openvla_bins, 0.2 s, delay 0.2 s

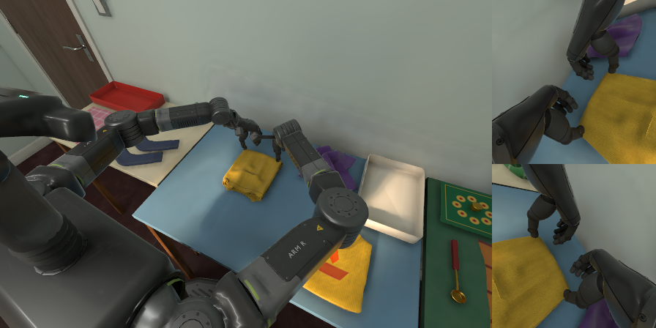R 122 -38 913, 6 67 74, 1 -75 67, 36, tips 15 22 124, 21 72 126, 4 72 125, -12 73 122, -28 75 109. L 19 -79 957, 5 67 74, -88 39 -29, 36, tips 15 -22 125, 21 -72 125, 4 -72 126, -13 -73 122, -28 -75 109. Base. Camera 725, -5 -67 -74

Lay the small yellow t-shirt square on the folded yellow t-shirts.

127 127 130 124 126 128 107 128 125 128 128 130 128 128 130 128 128 130 128 128 131 128 128 128 130 126 126 130 107 128 131 128 128 126 128 128 126 128 128 126 128 128 126 128 128 128 128
